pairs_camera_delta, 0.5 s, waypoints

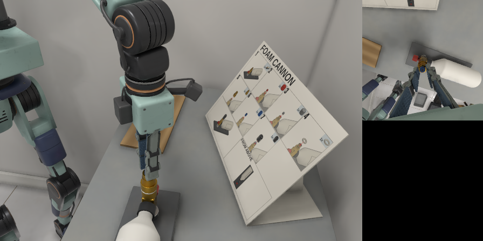R -64 87 605, -4 79 62, 45 57 -69, 22. Camera 620, 4 -79 -61

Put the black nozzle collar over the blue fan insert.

position x=+1 y=-23 z=-3 grip=+5
